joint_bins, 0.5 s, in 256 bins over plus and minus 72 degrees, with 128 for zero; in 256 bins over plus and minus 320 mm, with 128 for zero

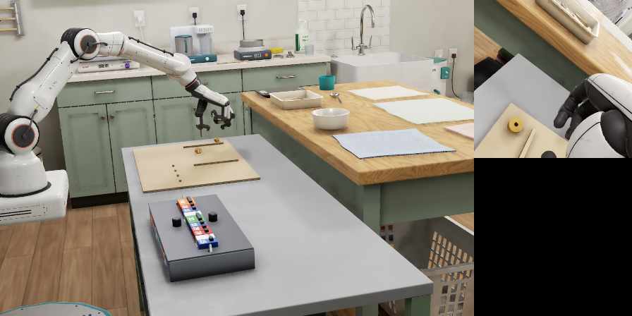R joints -32 41 72 -42 46 38, 746 365 70, -1 -1 -100, 100 0 -1, 23, tips 23 35 155, 24 98 156, 9 62 105, -14 57 94, -30 55 85. Torso joints 405. Base. Camera 339 -1883 605, 20 94 -27, 97 -23 -5

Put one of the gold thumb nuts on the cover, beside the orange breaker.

122 144 108 125 135 131 43 128 128 128 128 128 128 128 128 128 128 128 128 128 128 128 128 128 128 128
